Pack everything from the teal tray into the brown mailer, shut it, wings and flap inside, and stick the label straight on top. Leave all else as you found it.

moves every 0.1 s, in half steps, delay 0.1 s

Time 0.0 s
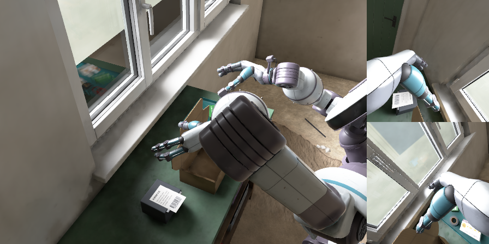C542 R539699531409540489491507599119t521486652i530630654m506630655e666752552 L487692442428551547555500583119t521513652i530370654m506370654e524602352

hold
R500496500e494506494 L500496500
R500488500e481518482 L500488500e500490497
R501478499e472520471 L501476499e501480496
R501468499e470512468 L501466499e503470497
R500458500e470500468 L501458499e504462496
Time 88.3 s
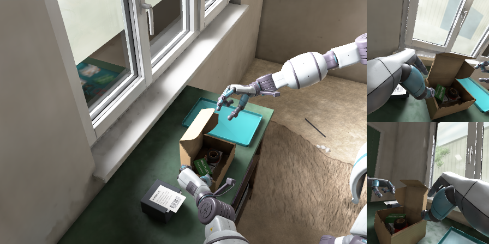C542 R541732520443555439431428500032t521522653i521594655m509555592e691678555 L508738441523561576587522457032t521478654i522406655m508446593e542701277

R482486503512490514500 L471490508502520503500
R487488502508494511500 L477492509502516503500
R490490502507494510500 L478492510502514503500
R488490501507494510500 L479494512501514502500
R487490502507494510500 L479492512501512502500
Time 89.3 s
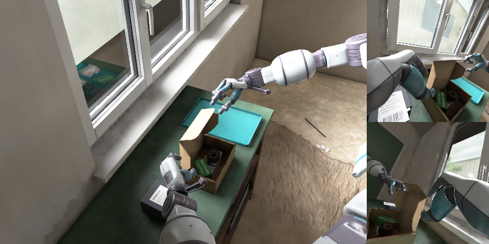C542 R534726521439552440449417479032t521522653i521594655m509555592e681681555 L497733447539560570571529435032t521478654i522406655m508446593e518671288

R485488503508492511500 L479494515500516503500
R480482502513490515500 L466488521502522506500
R477482502515488519500 L461488525502526506500
R480484507511490516500 L469490519501520504500
R487490502507494510500 L482494513500512503500
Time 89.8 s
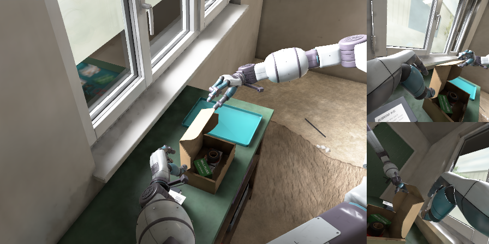C542 R529722522438551440462414467032t521522653i521594655m509555592e674683555 L491731451548560564558533425032t521478654i522406655m508446593e508658301

L493496505498508501500
L498496501
hold
R498500501500500500500
hold
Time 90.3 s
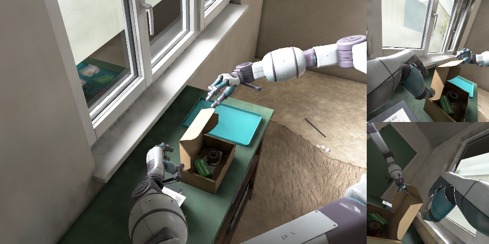C542 R528720522437550440466413463032t521522653i521594655m509555592e672683555 L489730453552561560553533422032t521478654i522406655m508446593e505655306

hold
hold
hold
hold
hold
R503500500
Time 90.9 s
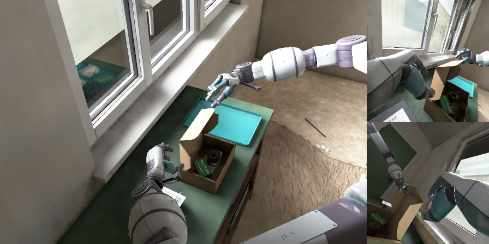C542 R527720522437550440466413463032t521522653i521594655m509555592e671683555 L489730453552561560553533422032t521478654i522406655m508446593e505655306

hold
hold
hold
R494502487 L505496511
R489504474500502497500 L511494526
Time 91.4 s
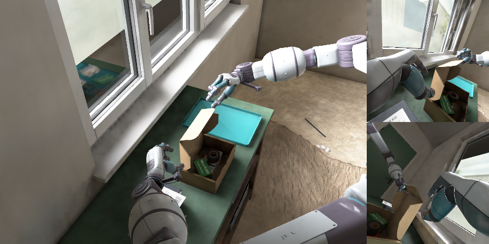C542 R528720522437550440466413463032t521522653i521594655m509555592e672683555 L489730453551561560553533422032t521478654i522406655m508446593e505655306

R486504459497504492500 L518492539
R484504450495506486500 L524492544
R489504449495510482500 L525494543
R496502456495510482500 L521496534501500502500
R504506468497504492500 L518498522
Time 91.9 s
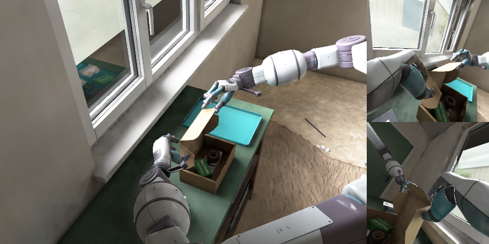C542 R524722510440555442455417468032t521522653i521594655m509555592e671683555 L494728464552561560553533421032t521478654i522406655m508446593e503656312

R510512476501498504500e503506498 L516500513503500500500
R516520484504492517500t502500501 L517502503504500502500t501499499
R521524488508488526500 L518504495505500504500
R527528486510484528500 L525506487506502505500
R530528484511482526500i500498500 L533508484509502506500
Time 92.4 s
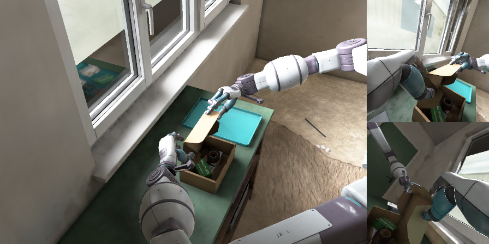C542 R528726505437550441467413463033t521522654i521596655m509555592e673686554 L499729465550561561551536422032t520479653i522406655m508446593e504660311

R530528484513482525500t501499500 L533512481511502505500t502499500
R531530485513480525500 L533518481512504506500
R531532485514480524500i500497500 L533520481513504508500
R530534487514480524500i500496499 L532524483513504508500t502499501
R530530491515480521500i501495499 L530524484512504506500
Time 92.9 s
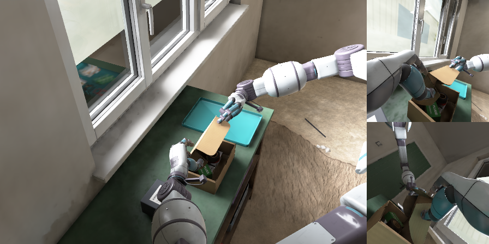C542 R537732501436542436495414449034t522521654i521596655m509555592e672692551 L508733460548558566546548425032t521478653i522406655m508446593e510671303

R528528495515482519500t500500499 L527524483510504508500
R522520500512486514500 L518520487509504506500
R516514501509490509500 L511514492
Ri500496500 L505508497503500500500
R503504500503498500500 Lt500501500
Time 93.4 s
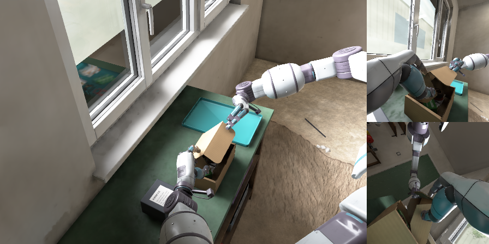C542 R543738500438541432513421440033t522521653i522595654m509555592e670694550 L513737456547555569541555427031t522477654i522406655m508446593e514680299

hold
Lt499501500
hold
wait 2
R502500499499504498500 L500500500500500503500t499500499
R504500495497510492500 L503500500496498505500
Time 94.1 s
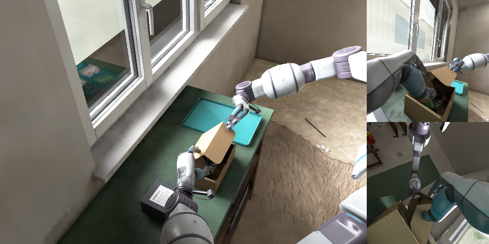C542 R543738500439541432514421440033t522521653i521594655m509555592e670693551 L513738456547555569541556428032t522478654i522406655m508446593e515681299

R508500490495516486500 L504500499496496508500
R511498485494522485500 L504500499495494513500
R515498482492526481500i500498500 L506502498493494515500
R513496481492528479500t500501501 L507500500491492516500
R513494481493530480500i500499500 L507502500491492516500t500500501
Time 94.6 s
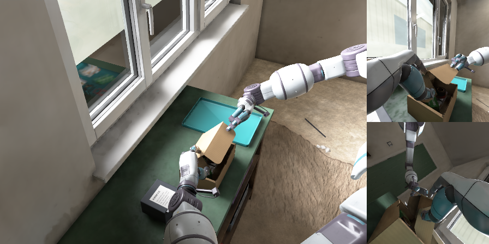C542 R545737497434546441494418443032t521521653i522592654m509555592e680691551 L514738456539562568538556427032t521478653i522406655m508446593e516680296

R513494481492530481500i500500501e554480501 L507502500493492517500
R515494480491530480500i500501500 L507502500493492517500
R513496481492530479500i500501500 L507502500491492516500i500501500
R513496481493530480500t500501500i500502500 L507502500493492515500t500499500
R512494482492528481500 L507502500493494515500
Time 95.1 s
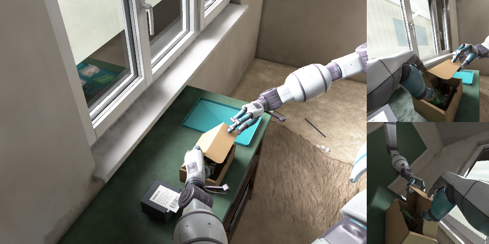C542 R548737492430556456463419455032t521522654i522592655m509555592e694686551 L515739456524572565535556425033t521479653i521405655m508446593e520684293

R512494482491528480500 L507502500491494516500i500502500
R512494482491530480500 L506502501491492516500t501499500
R509498479493526483500 L507504500492494513500
R506500474492520486500 L507504500495498511500i500503500
R500502468491518487500 L506506501494500509500
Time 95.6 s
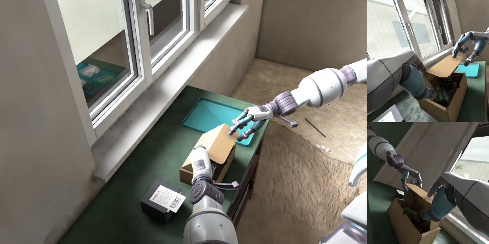C542 R551736488431565468440424473032t521522654i522594655m509555592e706691545 L516739455510578561533556424033t521478653i521405655m508446593e523689291

R495510455488520486500 L504508499495502506500
R490516441485522486500 L505508497493504505500t500500499i500503500
R487522429481522484500e506638383 L508512494492508503500i500503500
R483522419479522483500e492630376 L507510495492510503500t500501500
R478526427481520487500e487614377 L507510495492508503500i500503500
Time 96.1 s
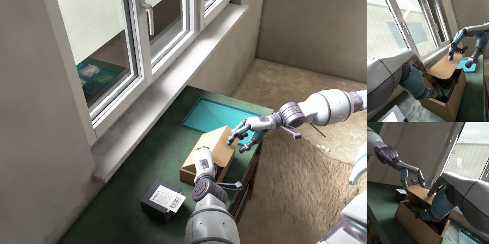C542 R549738476436571472427432493032t521522654i522594655m509555592e711720523 L517741455506582557527554420032t521478653i521405655m508446593e521686292

R480534443485518489500e487590387 L507510495494506502500
R483542465493512493500e490556424 L508510494497506502500
R485548486498504497500i499500499e493528459 L508512494
R486548500499500498500e493512483 L508514497
R486546505e491508494 L508516497i500501500
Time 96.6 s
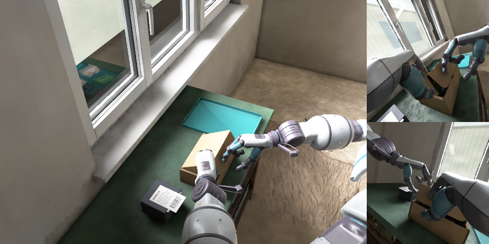C542 R544747461439574471421440513032t521522654i522594655m509555592e708740500 L519744453507584553521551416032t521479653i521407655m508446593e518681293

R489536505e494506499 L509520496i500500499
R492524503e496504498 L509520496497500500500
R498512501i499503501e500500497 L509518496493504500500
R503506498e503500498 L508516497486508500500i500501500
R506500498i499505501e506500498 L507514500481510501500
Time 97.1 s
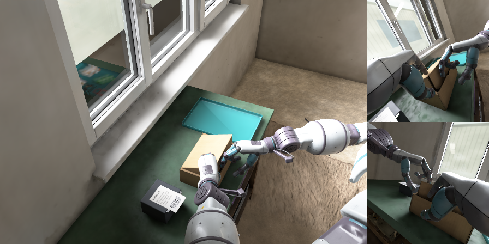C542 R542757462439574471421440513031t521522654i522591654m509555592e707741499 L522748451508586551520549415033t521479653i521405654m508446593e519682293

R507498500e508498497 L504510499480510502500e454428542
R509494499i499505500e510496498 L502506499478512501500i500503500e456426545
R520488501i499506500e520492501 L502512499481510501500
R534484503e533484506 L503520498484508501500i500505500
R545474515i500501500e544470521 L505524497
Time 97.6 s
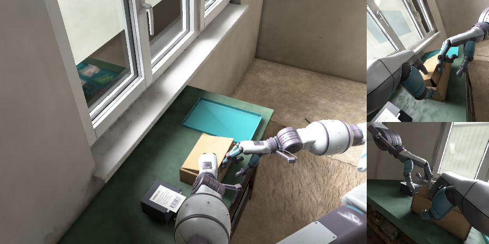C542 R545756461439574471421440513033t521522654i521595655m509555592e710741498 L523752451510593536511535407034t521479653i521404654m508446593e509667302

R547462528i500498500e546458531 L504524499i500505500
R540468528i500497500e539460534 L506526498
R525476522e526468526 L502516499
R511488512e513484515 L502510499
Re503494505 Li500502500
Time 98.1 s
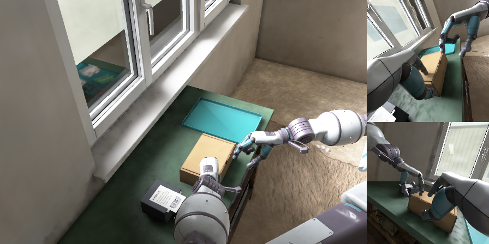C542 R556749467439574471421440513032t521522654i521595655m509555592e721732504 L524757450510594532509531405032t521479653i521407655m508446593e508667305

hold
hold
R500500500t500502500i500498500 L499492496t500498500i500503500
R500500503t500506500i501494500 L500480490500498500500t500495500i501505500
R498500504500502500500t500509500i501491500 L499474481502494503500t500491500i501505500
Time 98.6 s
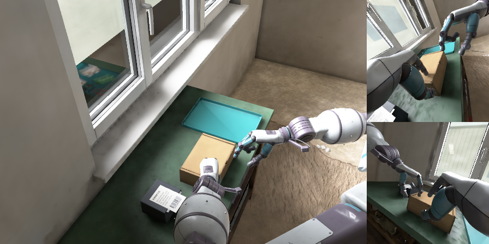C542 R556748467439574471421440513032t521522654i521595655m509555592e721731505 L524758450510594532509531405031t521479653i522408655m508446593e508667304

R500500503499502498500t500511500i501490500 L498476477506488505500t500494500i501505500
R500498500t500511500i501489500 L496482473509484506500t500496500i500505500e542542441
R498498501t500510499i501489500 L494492475510480508500t500496500e545548446
Rt500503499i500496499 L492498479510478510500t500499500i500502500e547552452
R497500502i500499500 L491500477512474514500t500494499i500505499m500500498e551552454
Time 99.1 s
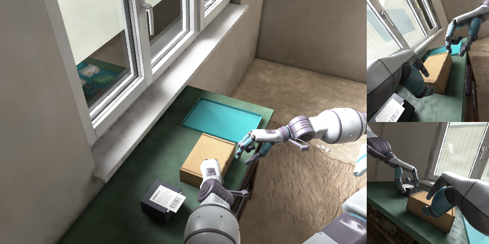C542 R556748468439574471421441514010t521537654i523580655m509555592e721731505 L523752444502593537519536409019t521471653i523416655m508446593e516674292

Rt500502500i500498500 L492502474515472514500t500498500i500501500m500500501e551548457
R498500501t500501500 L489502471518470515500t500497499i500503499m500500499e548544461
R500500503499502498500t500499500i500499500 L490502472518468515500t500501500i500498500m500500501e548546467
R498500504t500501500i500499500 L490502472516468516500
R497500502t500502500i500498500 L490502472517468517500t500501501
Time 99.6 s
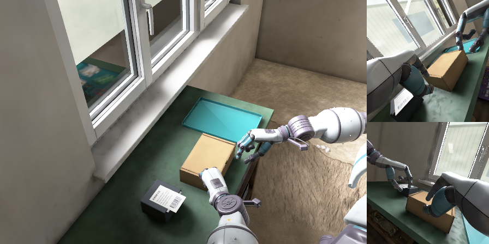C542 R555748468440574471421441515006t522539653i524576655m509555592e720731505 L519751437480586547536551422014t522467653i523419654m509446592e529686281

R495500506499502498500t500507499i501493498m500499498 L490504472517468517500
R490498514497504495500t500501500i500499500m500499500 L490504475516466516500
R472492537491508491500i500502500 L487508478518466515500
R453490562487512485500t500498501 L483512480516468516500
R442486577483516480500e435500540 L482516481516468516500
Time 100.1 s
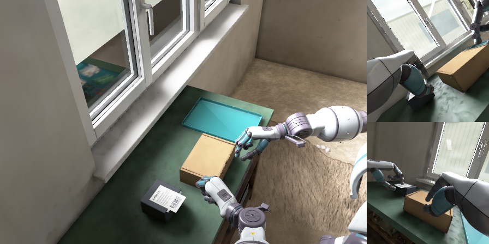C542 R553747473441575470419445520002t522541653i524574654m509554592e717732506 L514751430455574549549567444016t522468654i523417654m509446593e539698277

R441486583482518478500e431498541 L479518481516466516500
R441484583482516481500e430498537 L482518481516466516500
R441484583483516480500e428498533 L482518481516466516500
R441484583485516481500e424496531 L480516482516466516500
R440484581485516481500e426492530 L479518483516466516500
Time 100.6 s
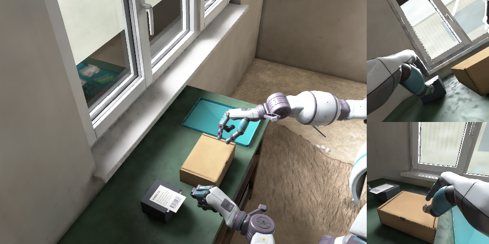C542 R537744495451580465415466540004t522540653i524576655m509554592e698731517 L508754424432559543552580471016t522468654i523417654m509446593e548713282

R443486579486514483500e426490527 L479518483513468515500
R447484574489514484500e430490525 L480516485512470514500
R460490555491512487500 L488512489510476510500
R475492534494508492500 L493508493507484507500
R488496518
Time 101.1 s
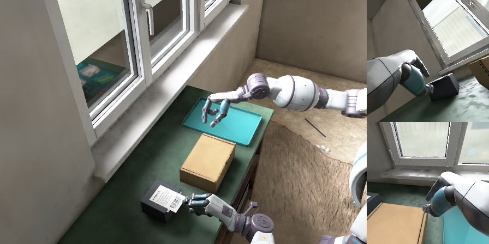C542 R524741514459582460417484553004t522540653i524576655m509554592e679729525 L502757419417546530547588493016t522468654i523417654m509446593e555726290

R496498508 L499502498501496502500
hold
hold
hold
hold
L493502505t500497500
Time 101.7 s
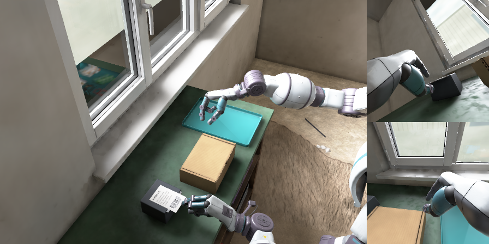C542 R522740517460582459418487555004t522540653i524576655m509554592e677728526 L501758418414543526545589498016t522468654i523417654m509446593e556728292

L486504508t500493500i500503501
L478506510
L471506515t500494499i500504500
L470504516t500494500i501506500
L471500515i501506500
